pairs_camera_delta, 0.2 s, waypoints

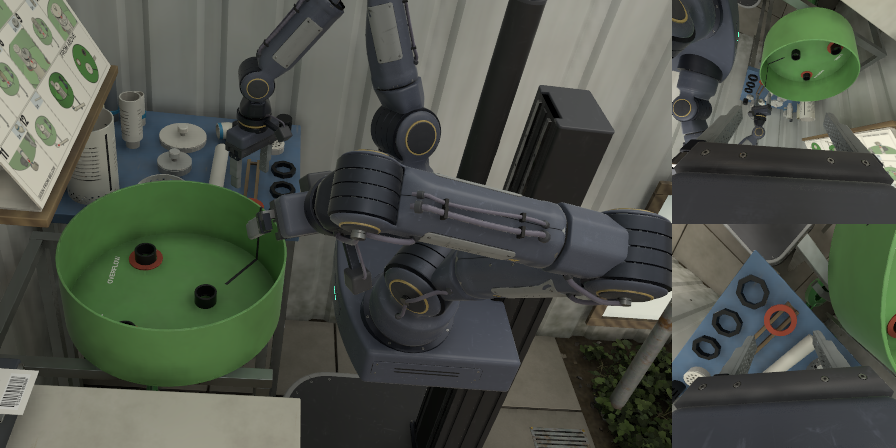R -183 -107 1462, -13 77 62, -61 43 -66, 76. L -50 -1 895, -36 14 92, -91 15 -38, 110. Base. Camera 1749, 13 -77 -63

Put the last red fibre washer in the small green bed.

R: position x=-2 y=+31 z=+33 rotation rx=-0.5 ry=+6.1 rz=+5.1 | L: position x=+0 y=+0 z=+0 | base forward=+0 left=+0 turn_left=+0.0
